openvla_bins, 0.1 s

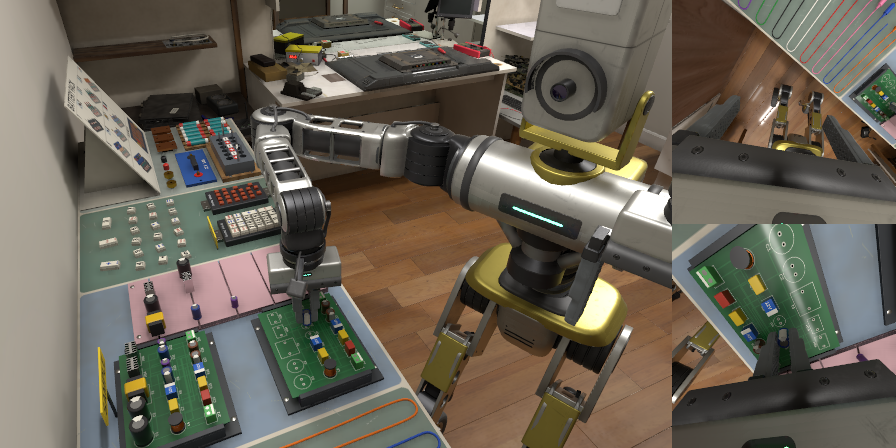R -50 151 807, 0 82 57, -98 11 -15, 14. L 264 100 404, 0 82 57, -75 -38 54, 110. Base. Camera 639, 0 -82 -57

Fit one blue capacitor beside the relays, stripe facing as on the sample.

129 131 127 129 118 121 0 128 128 128 128 128 128 255 128 128 128
